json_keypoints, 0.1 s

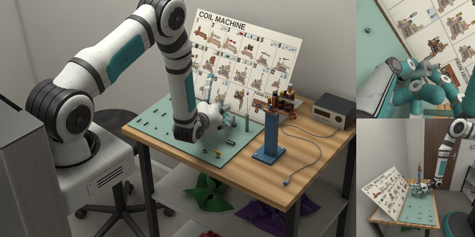R 693 118 48, 89 31 -34, 33 -94 0, 23, tips 0 -8 147, 111 -37 129, 13 22 146, -14 21 146, 20 7 93. Base. Camera -444 -944 1162, 54 60 -59, 71 -70 -6
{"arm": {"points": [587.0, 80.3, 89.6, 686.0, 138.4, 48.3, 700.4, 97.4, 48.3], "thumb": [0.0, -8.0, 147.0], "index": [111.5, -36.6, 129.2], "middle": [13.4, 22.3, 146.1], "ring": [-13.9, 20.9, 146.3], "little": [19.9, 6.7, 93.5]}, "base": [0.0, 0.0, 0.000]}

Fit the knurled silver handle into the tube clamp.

{"arm": {"points": [581.9, 71.8, 95.1, 683.4, 123.0, 53.9, 693.0, 95.8, 53.9], "thumb": [0.0, 12.8, 133.1], "index": [111.7, -36.7, 128.9], "middle": [6.3, 8.1, 138.7], "ring": [-5.5, 7.0, 138.4], "little": [19.8, 6.7, 93.5]}, "base": [0.2, 0.0, 0.000]}
